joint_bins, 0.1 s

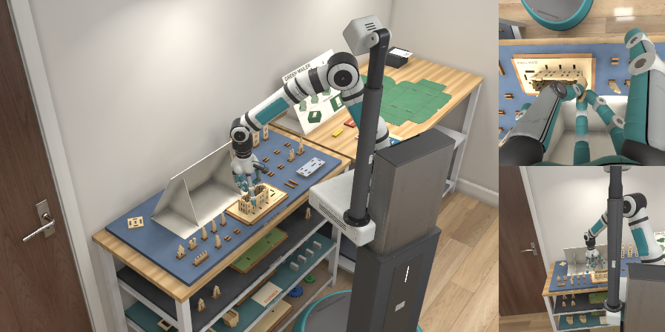R joints -52 18 113 -1 54 0, 344 358 178, -5 -8 -100, 61 78 -9, 3, tips 0 -9 146, 89 -29 145, 6 8 147, -6 8 147, -90 -30 145. Torso joints 697. Base. Camera -1073 1237 1461, 69 -43 -58, -54 -84 -1

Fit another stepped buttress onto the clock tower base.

130 128 127 128 129 140 0 128 128 128 128 128 128 128 128 128 128 128 128 128 128 128 128 128 128 128
